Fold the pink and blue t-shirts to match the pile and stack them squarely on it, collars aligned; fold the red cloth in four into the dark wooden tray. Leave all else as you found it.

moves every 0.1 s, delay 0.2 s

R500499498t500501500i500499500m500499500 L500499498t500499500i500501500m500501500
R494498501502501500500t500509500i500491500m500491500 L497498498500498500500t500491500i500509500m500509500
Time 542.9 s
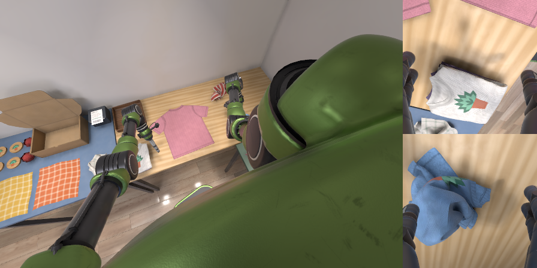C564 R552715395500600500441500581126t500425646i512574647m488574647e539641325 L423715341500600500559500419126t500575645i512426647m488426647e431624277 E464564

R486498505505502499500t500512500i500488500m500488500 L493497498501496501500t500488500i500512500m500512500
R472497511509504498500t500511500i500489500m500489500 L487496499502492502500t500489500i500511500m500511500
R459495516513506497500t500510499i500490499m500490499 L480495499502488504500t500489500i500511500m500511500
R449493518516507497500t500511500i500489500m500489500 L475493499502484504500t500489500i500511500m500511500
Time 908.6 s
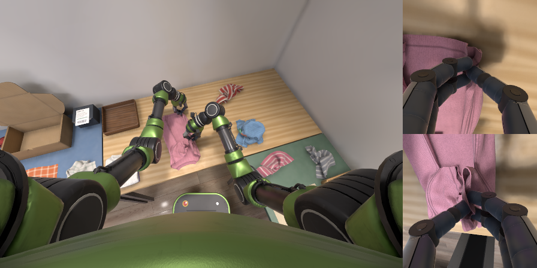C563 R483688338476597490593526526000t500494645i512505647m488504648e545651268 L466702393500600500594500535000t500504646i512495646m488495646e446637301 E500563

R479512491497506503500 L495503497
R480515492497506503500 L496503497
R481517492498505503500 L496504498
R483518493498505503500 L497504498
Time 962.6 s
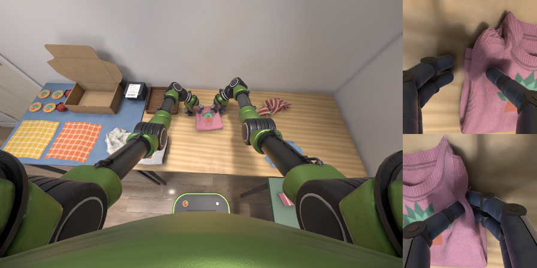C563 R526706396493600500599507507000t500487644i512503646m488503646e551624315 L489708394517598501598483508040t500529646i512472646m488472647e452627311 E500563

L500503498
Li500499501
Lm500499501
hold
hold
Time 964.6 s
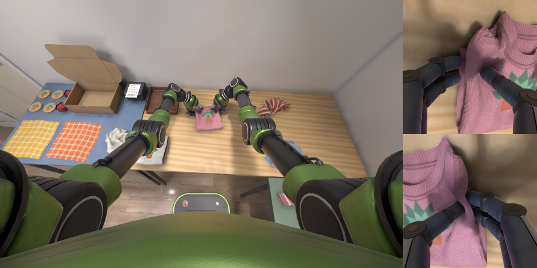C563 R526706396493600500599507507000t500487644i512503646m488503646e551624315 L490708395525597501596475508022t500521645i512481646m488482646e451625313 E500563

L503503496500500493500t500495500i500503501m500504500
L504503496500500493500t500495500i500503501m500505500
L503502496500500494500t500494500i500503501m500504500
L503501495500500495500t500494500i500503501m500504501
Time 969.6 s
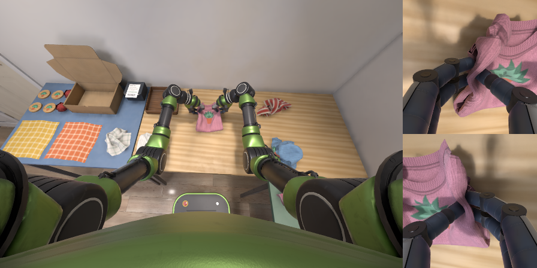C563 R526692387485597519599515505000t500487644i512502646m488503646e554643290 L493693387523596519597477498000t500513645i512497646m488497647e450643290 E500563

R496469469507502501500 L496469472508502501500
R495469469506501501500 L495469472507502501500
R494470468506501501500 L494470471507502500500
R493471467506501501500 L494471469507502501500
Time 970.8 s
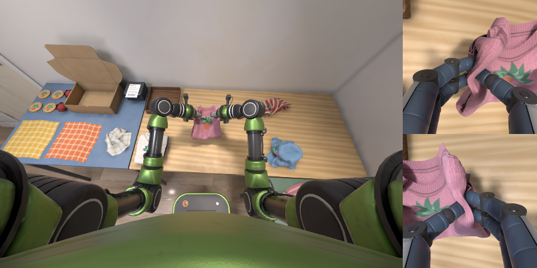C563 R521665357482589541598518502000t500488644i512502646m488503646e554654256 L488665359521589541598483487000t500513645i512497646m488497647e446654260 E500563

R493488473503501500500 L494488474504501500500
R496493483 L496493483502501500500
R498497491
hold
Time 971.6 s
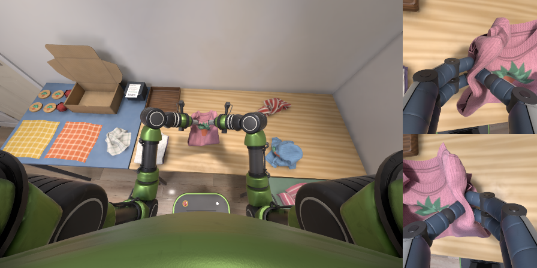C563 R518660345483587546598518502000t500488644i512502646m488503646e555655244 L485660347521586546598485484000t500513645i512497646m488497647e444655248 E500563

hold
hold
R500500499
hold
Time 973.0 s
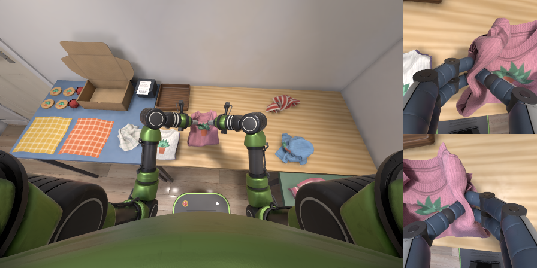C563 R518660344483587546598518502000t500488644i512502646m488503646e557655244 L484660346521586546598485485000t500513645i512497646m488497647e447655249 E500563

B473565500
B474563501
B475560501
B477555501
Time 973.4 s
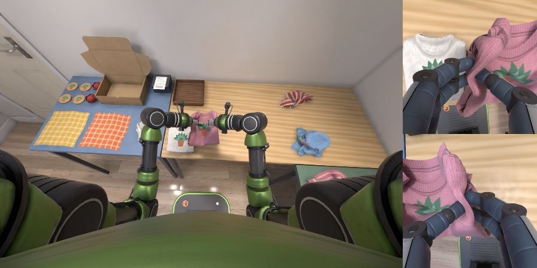C563 R518660345483587546598518502000t500488644i512502646m488503646e558655245 L485660347521586546598485484000t500513645i512497646m488497647e448655250 E500563

B480548500
B484540500
B488530500
R503500500500500501500 B492519500
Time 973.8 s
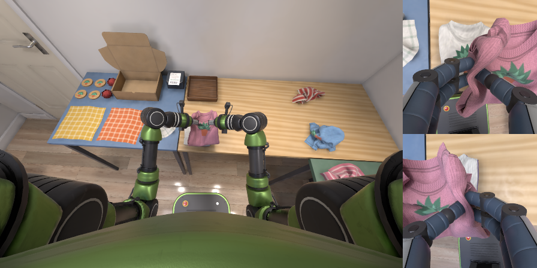C563 R519659345483587546598518502000t500488644i512502646m488503646e558655245 L485660347521586546598484484000t500513645i512497646m488497647e448655250 E500563

R503500500 B497508500
hold
hold
hold
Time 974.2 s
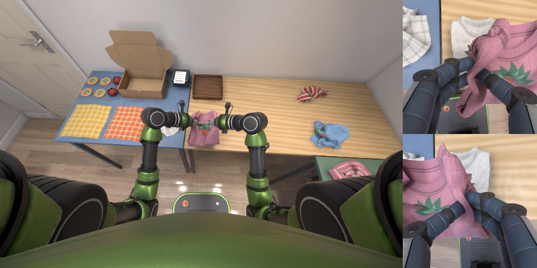C563 R519659345483587546598518502000t500488644i512502646m488503646e556655244 L486660347521586546598484484000t500513645i512497646m488497647e446655249 E500563

hold
hold
hold
hold
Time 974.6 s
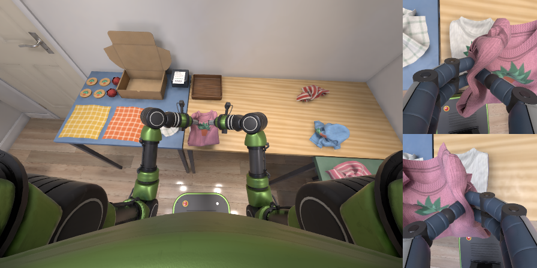C563 R518660345482587546598519502000t500488644i512502646m488503646e554655243 L485660347521586546598485484000t500513645i512497646m488497647e444655248 E500563

hold
hold
hold
hold
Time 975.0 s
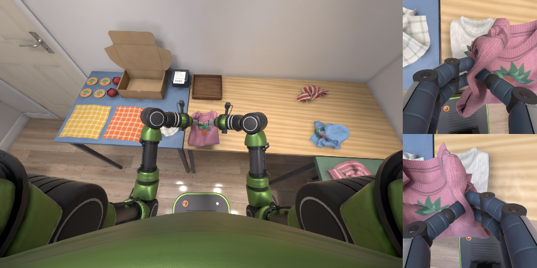C563 R518660345482587546598519502000t500488644i512502646m488503646e555655244 L485660347521586546598485484000t500513645i512497646m488497647e444655249 E500563

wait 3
R500502502 L499502502
R499505505 L499505506
R498509510 L498509511
R497513513500501500500 L497513514500501501500
R497516515 L497516516
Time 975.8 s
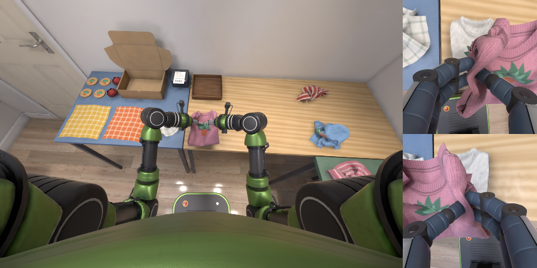C563 R518660345482587546598519502000t500488644i512502646m488503646e555655244 L485660348521586546598485484000t500513645i512497646m488497647e444655249 E500563

R498517514 L497517516
R498518513 L498518515501501500500
R498519512 L498518513
R498520511500501501500 L498519511
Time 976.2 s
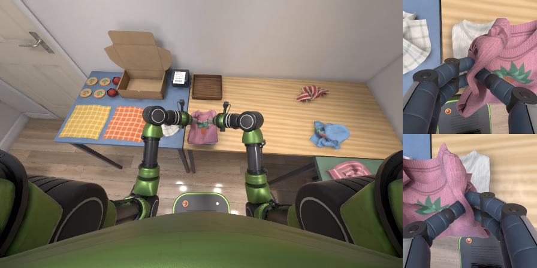C563 R517665350483587546598519501000t500488644i512502646m488503646e554655246 L484665353521587546598485484000t500513645i512497646m488497647e445655252 E500563

R499520510 L498520510500500501500
R499521509 L499521509
R500522508499500500500 L499522508
R500522508 L500523507499500500500
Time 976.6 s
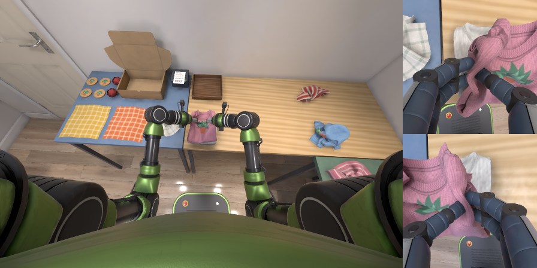C563 R517671354483587546598519500000t500488644i512502646m488503646e554655247 L483671357521586546597485483000t500513645i512497646m488497647e445654253 E500563

R500522508 L500523507
R500522509497500500500 L500522509497500500500
R500521510495500500500 L500520511495500500500
R500520512492500500500 L500519513492500500500
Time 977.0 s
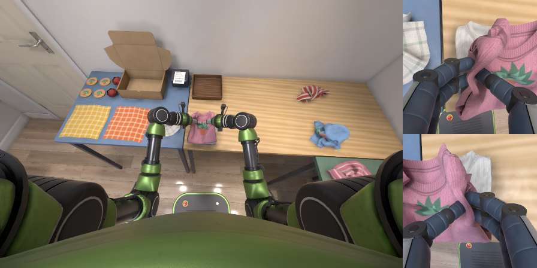C563 R517679357483588545598519500000t500488644i512502646m488503646e554655249 L483679360520587545598486483000t500513645i512497646m488497647e445654254 E500563

R500519514490500500500 L500519514490500500500
R501518515489500500500 L500519515489500500500
R501518516488500500500 L501518515488500500500
R502518515487500500500 L501518514487500500500
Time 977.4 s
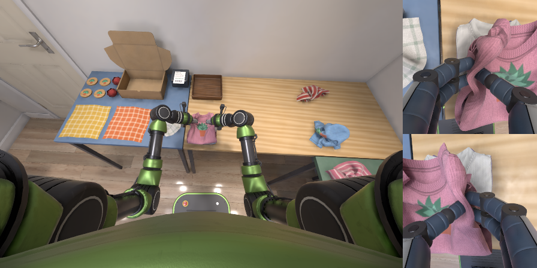C563 R516686361483591539598519499000t500488644i512502646m488503646e553654255 L483686364520590538598485484000t500513645i512497646m488497647e446654260 E500563

R502519514486500500500 L502519514486500500500
R502520513485500500500 L501520513485500500500
R502520512485500500500 L501520512484500500500
R501518509486500500500 L501518510486500500500
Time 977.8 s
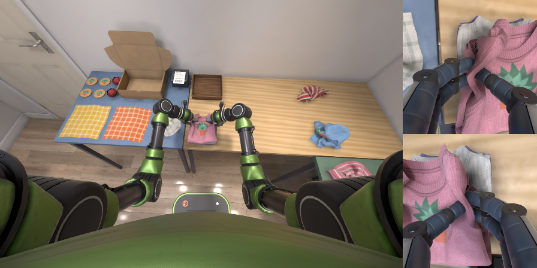C563 R517692365483595525598519496000t500488644i512502646m488503646e553653265 L483692368521595525598482487000t500513645i512497646m488497647e446651271 E500563

R501514507489500500500 L501514507489500500500
R501508503493500500500 L501509503
R501505502
hold
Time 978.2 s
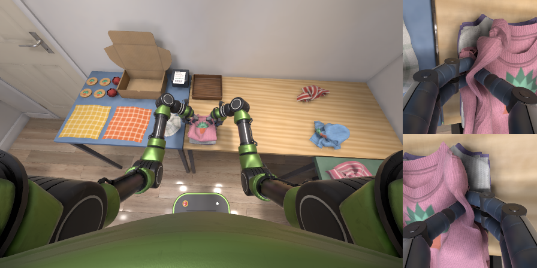C563 R517698369482598510598518493000t500488644i512503646m488503646e552650276 L484697372521597510597480490000t500512645i512497646m488497646e447647282 E500563

hold
hold
R501504500
hold
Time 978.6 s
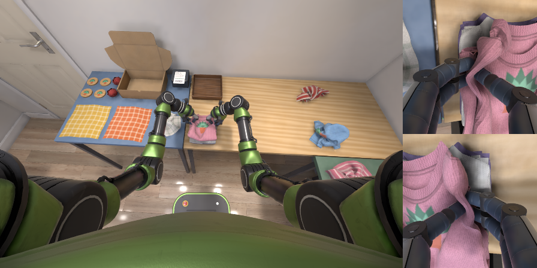C563 R517698370482598507598518493000t500488644i512503646m488503646e552649279 L484698373521597507597480490000t500512645i512497646m488497646e448647285 E500563

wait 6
R501501500501500499500 L501505500
R501499500502500499500 L502503500502500501500
R501496500503500499500 L502501500504501501500
R500494499504501499500 L502499499505501500500
R500491499504501499500 L501497498505500500500
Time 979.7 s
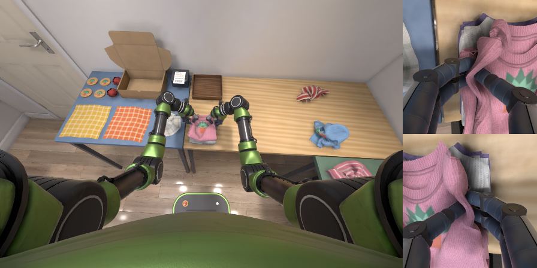C563 R518698370482598508598518493000t500488644i512503646m488503646e552649279 L484697373521598507597480490000t500512645i512497646m488497646e447646285 E500563

R500491498504500500500 L501495498504500500500
R500492499503500500500
L501497499502500500500
R500498499
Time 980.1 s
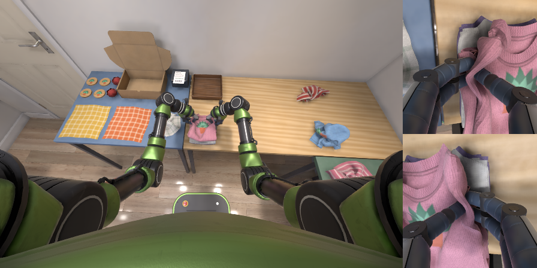C563 R517696369483598512598518493000t500488644i512503646m488503646e552650275 L484696372521597511597481489000t500512645i512497646m488497647e447648281 E500563

L500499499501500500500
L500500499
hold
R500500499 Lt500471483
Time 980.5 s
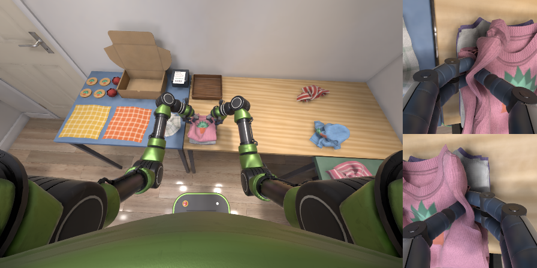C563 R517695369483598513598518493000t500488644i512503646m488503646e552650275 L484696372520597513597481488000t500512645i512497646m488497647e447648281 E500563

R500502499t500519490i500487492m500487492 Lt500478489i500514492m500515491
R500504499t500503498i500505498m500505498 L500501499499500500500t500496497i500496498m500496498
R501504499499499501500t500489501i500519500m500519500 Lt500511500i500481500m500481500
R502503499t500486502i500521501m500521501 L498502500t500514501i500479500m500479500
R503501499t500484503i500520501m500520501 L497501500t500516502i500481501m500481500
R504501499500500500500t500493502i500509501m500509501 L496500500t500508501i500491500m500491500
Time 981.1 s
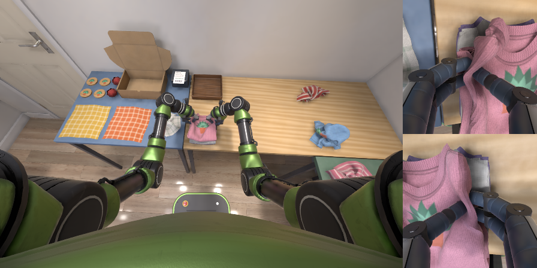C563 R517696369483598513598518493003t500488643i512508645m488509645e552650275 L484696372520597512597481488003t500512643i512492646m488492646e447648281 E500563

R505500499i500502500m500502500 L496499499t500502500i500498500m500498500
R505500498t500501500 L495499499t500499500
R505499498m500498500 L495500499
R505499498 L495500500
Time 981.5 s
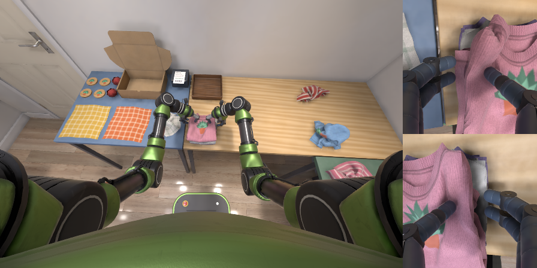C563 R519696369482598512598519494034t500474646i512525646m488526647e552650275 L483696372520597512597481488034t500526645i512475646m488475646e447648281 E500563

R505499499 L495500500
R506500499 L494499500
R507499498 L492499500
R510499498 L490498500
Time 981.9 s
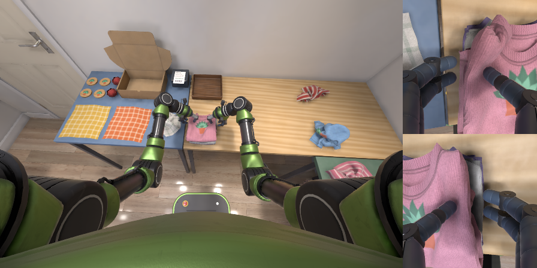C563 R520696369482598512598518494032t500475646i512524646m488524646e553650274 L481697372521597512597481488032t500525645i512476646m488476646e447648281 E500563

R512498498 L488498500
R514498498 L486497500
R516496498 L485496500
R517494498 L483494501
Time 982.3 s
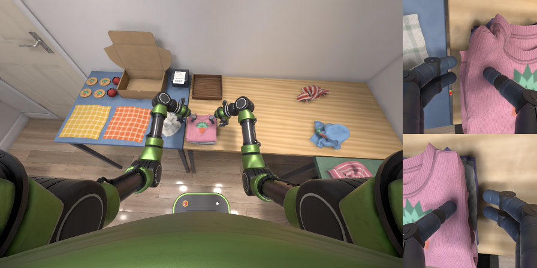C563 R523696368482598512598518494032t500475646i512524646m488524646e553650274 L478696372521597512597481488032t500525645i512476646m488476646e446648281 E500563

R518489498 L482489501t500498500
R519483497t500504499 L481483501
R519473498t500508498 L481475501t500494499
R519468497t500502499 L482468501t500498499
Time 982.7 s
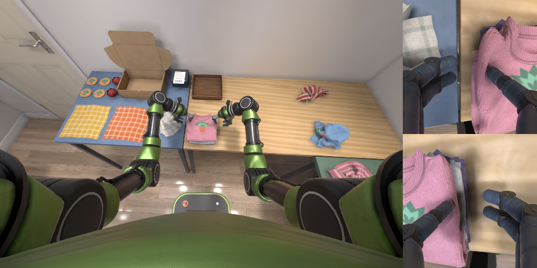C563 R528695368482598512598519494039t500469647i512524646m488524646e555650274 L474695373521597512597481488036t500529646i512476646m488476646e444647281 E500563

R516465498 L484465501
R514467498t500499500 L486467500t500501500
R509476498 L491476499
hold
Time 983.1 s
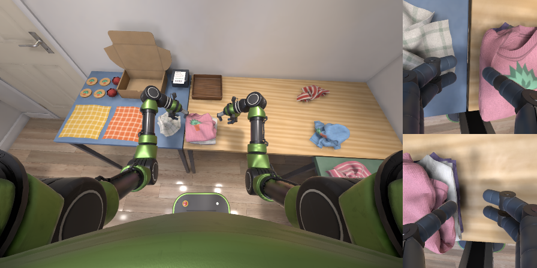C563 R534686367482598513598519494032t500476645i512524646m488524646e556650274 L468686373520597512597481488031t500524645i512476646m488476646e442647283 E500563

hold
hold
hold
hold
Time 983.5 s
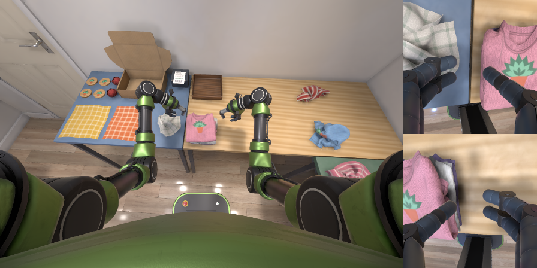C563 R536680367482598512598518494032t500475645i512524646m488524646e557650275 L465680373520597512597481488032t500525645i512476646m488476646e442646284 E500563

hold
hold
L500500500
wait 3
R500499499 L500502498499499498500t500497500i500502500m500503500
L501506497498499496500t500496500i500504500m500504500
L501512496497498493500t500495500m500504500
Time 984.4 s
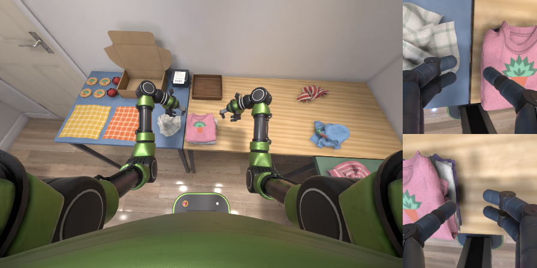C563 R536680367482598512598518494032t500475645i512524646m488524646e557650275 L465680374520597512597481488032t500525645i512476646m488476646e442646284 E500563

L502516495496498491500t500496500i500504500m500504500
L502520495495498489500t500496500i500504500m500504500
L502520495495498489500t500496500i500504500m500504500
L502521496495498490500t500496500i500504500m500504500
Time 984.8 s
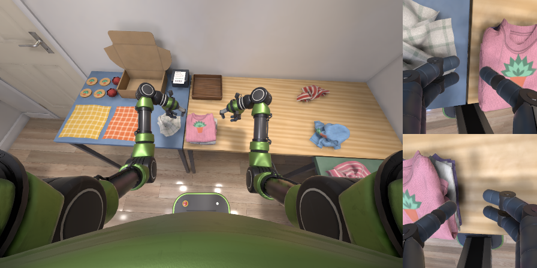C563 R536680367482598512598518494032t500475645i512524646m488524646e557650276 L466683373526596510596475491023t500521645i512480646m488480646e441647284 E500563

L502521496495498492500t500496500i500504500m500504500
L503521497496498494500t500496500i500504500m500504500
L503520497496498496500t500496500i500504500m500504500
L503520498497498497500t500496500i500504500m500504500
